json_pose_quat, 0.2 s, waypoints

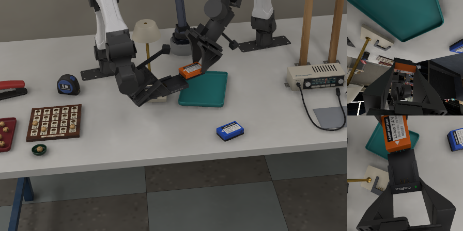R 375 -172 105, -16 51 -84, 97 25 -4, 65. L 345 -37 135, 17 -67 -72, 96 26 -1, 48. Camera 1859 -479 1105, -79 18 -59, 26 97 -5
{"right": {"position": [0.375, -0.172, 0.105], "rotation": [0.231, -0.592, -0.756, -0.158], "gripper": 0.065}, "left": {"position": [0.345, -0.037, 0.135], "rotation": [0.291, 0.561, 0.739, -0.231], "gripper": 0.048}}

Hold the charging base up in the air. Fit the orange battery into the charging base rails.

{"right": {"position": [0.376, -0.172, 0.105], "gripper": 0.055}, "left": {"position": [0.346, -0.045, 0.131], "rotation": [0.281, 0.567, 0.739, -0.231], "gripper": 0.038}}
